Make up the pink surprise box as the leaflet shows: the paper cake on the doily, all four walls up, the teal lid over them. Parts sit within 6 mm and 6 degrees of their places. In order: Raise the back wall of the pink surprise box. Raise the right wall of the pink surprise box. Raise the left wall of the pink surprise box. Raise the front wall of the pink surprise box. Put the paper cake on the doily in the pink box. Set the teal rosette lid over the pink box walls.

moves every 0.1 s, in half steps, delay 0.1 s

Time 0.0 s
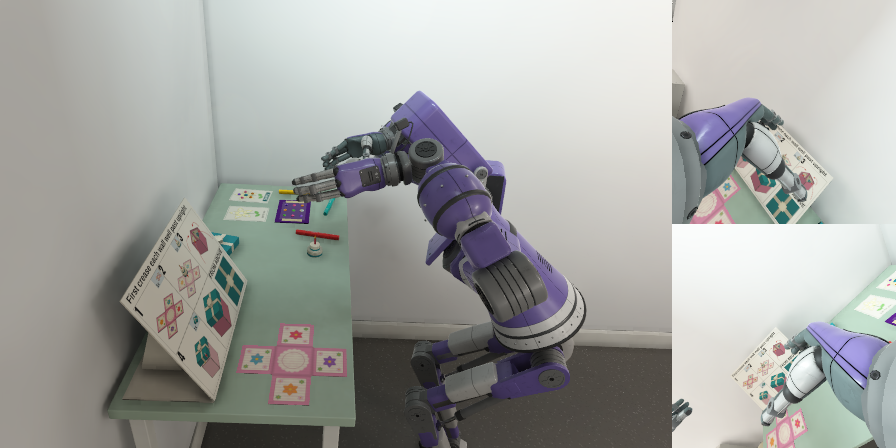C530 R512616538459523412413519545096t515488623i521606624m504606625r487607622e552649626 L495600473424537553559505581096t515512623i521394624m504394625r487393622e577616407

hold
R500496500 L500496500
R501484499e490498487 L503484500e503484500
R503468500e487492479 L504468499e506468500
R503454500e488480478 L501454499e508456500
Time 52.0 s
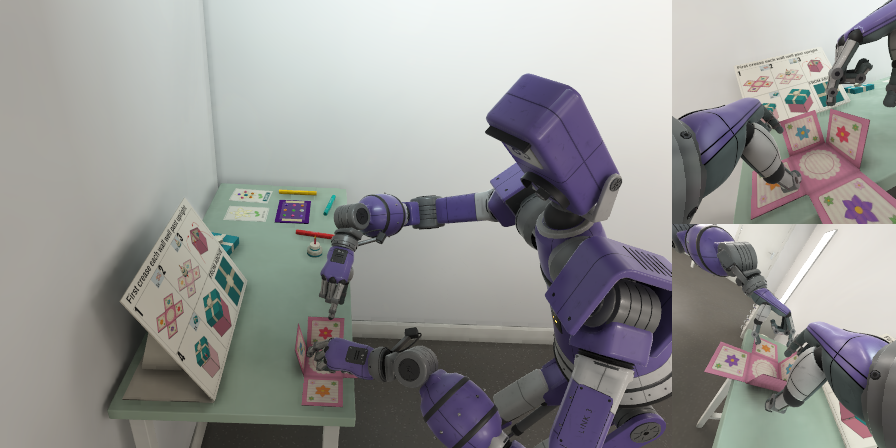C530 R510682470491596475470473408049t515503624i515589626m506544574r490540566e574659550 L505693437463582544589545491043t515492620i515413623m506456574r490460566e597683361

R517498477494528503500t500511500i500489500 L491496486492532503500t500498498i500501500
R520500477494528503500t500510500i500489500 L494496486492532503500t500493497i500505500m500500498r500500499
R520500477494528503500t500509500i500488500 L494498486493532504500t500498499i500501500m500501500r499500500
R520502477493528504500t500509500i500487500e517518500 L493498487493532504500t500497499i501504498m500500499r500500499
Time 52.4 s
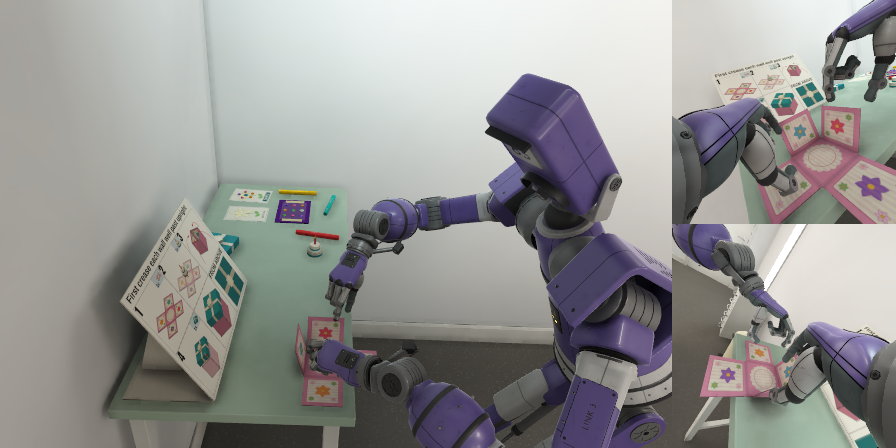C530 R514681465484595473453469418029t515516625i515576626m506544574r490540566e579661552 L504693434472584547583546467036t515488614i515418618m506456574r490460566e590669350

R520502477493528504500t500510500i500487500 L491498486493532504500t500495499i501506498m500500497r500500497
R518504479494528503500t500511500i500494500 L493498485493530504500t500493499i501508498m500500497
R518506479496526504500t500503499i500495499 L491500483494528506500t500496499i500504499m500500497r500500497
R517508480496526504500t500501500 L493500487496528504500t500507500i499493498m500500503r500500503
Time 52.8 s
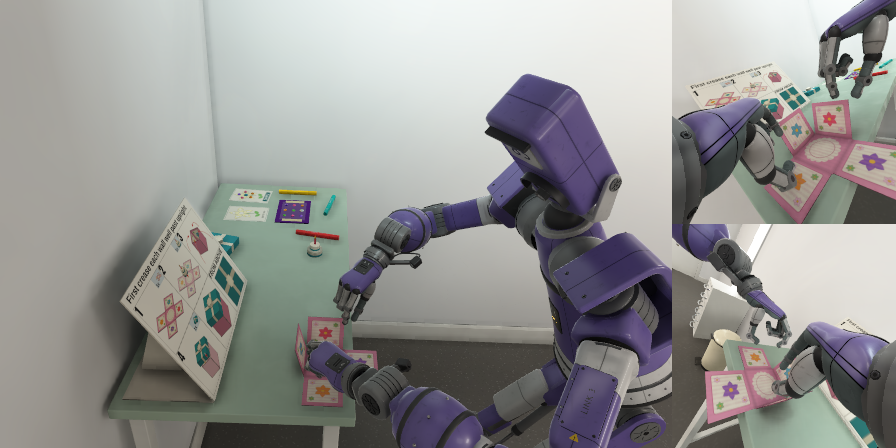C530 R518682460476593473437464431009t515528625i515561626m506544574r490540566e582666551 L503692431480586548571546447026t515482613i516425615m506456571r490460563e582654344

R518510481496528504500t500504500 L493498490496530504500
R518516481497528506500t501510498i501491498m500500499r500500499 L493500490496532507500
R515518484497528506500t500501500i500500501m500499500r500501500 L493502490497532509500
R515520487497528506500t500503499i500499500m500499500 L493502490497532509500
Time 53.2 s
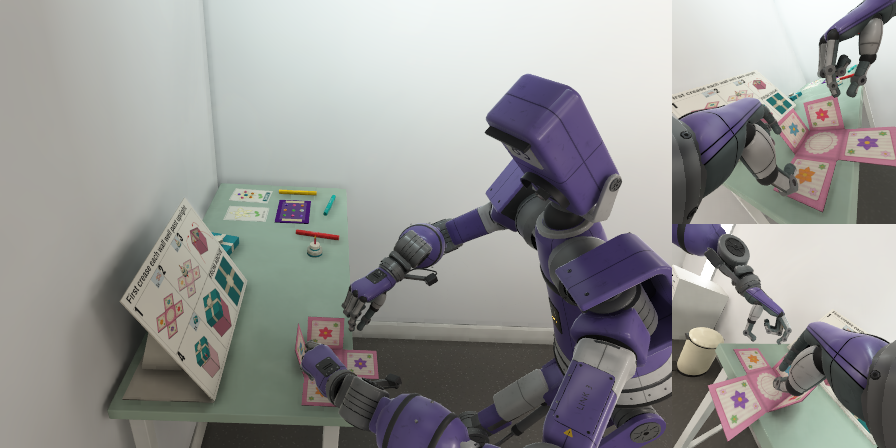C530 R521684456467591476426459446002t515534624i516557625m506544574r490540566e587677543 L501692428487586548555547431036t515488613i515418613m506456574r490460566e579654346

R515522487496530507500t499498501i499504501m500500501 L491504489497534509500
R515522487497528509500 L491506489497532509500
R517524488499528507500 L491506492497530509500
R515524490500528506500r500499500 L490508493497530509500
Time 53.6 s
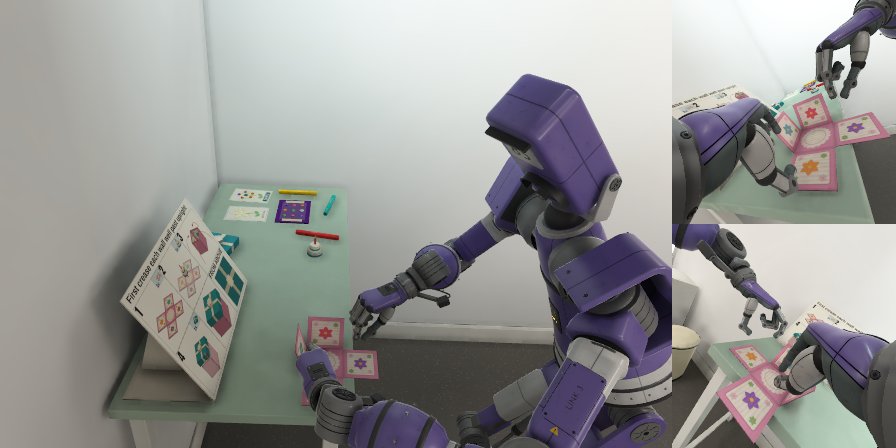C530 R524688453459589481419454464002t515534624i516558625m506543575r490541566e595687533 L499693426493587550534549420037t515489613i515418613m506456574r490460566e575658352

R514524491500528506500i500501500 L490508493497532509500
R514524491499528507500 L491510494499532507500
R514524491499528507500e539522454 L490510496500530508500
R513522493499526507500 L491510497500528508500
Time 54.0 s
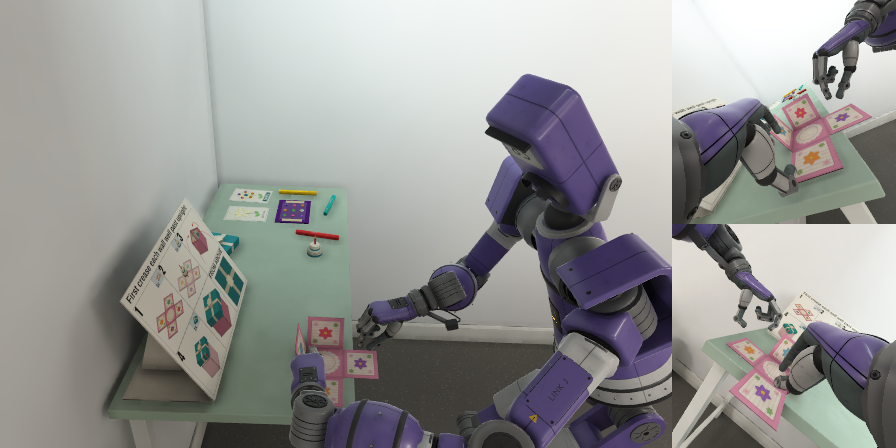C530 R527694451452587489415451482003t515534625i516559625m506544575r490540566e605695522 L498695424499587550511549414037t515489613i515418613m506456574r490460566e567658361

R511520494500522506500 L493512499500524506500
R508522497501514504500 L497516500500514503500
R503524500 L500520500499506501500
R500526500 L500522500
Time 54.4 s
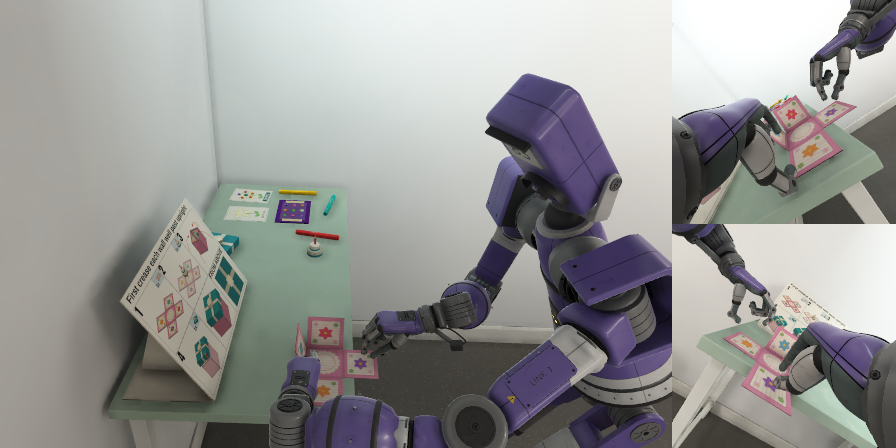C530 R529698451447585497415447496003t515534625i516559625m506544575r490540566e611697515 L496697424504586550494551414037t515489613i515418613m506456574r490460566e560656370

R500524500 L499520501
R500520500 L500516500
R501518501 L500510500
R501514501 L500504500
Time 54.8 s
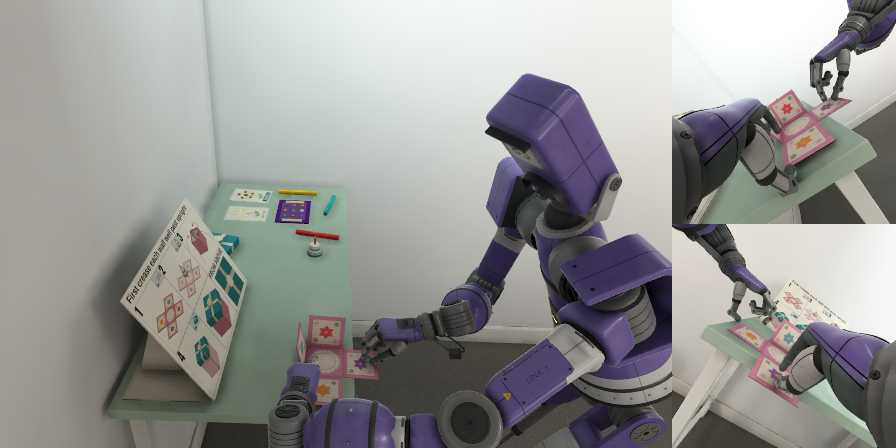C530 R530703450447585498415447496003t515534625i516559625m506544575r490540566e613697516 L496702424504587550493550414037t515489613i515418613m506456574r490460566e560657372

R500512500
hold
hold
hold
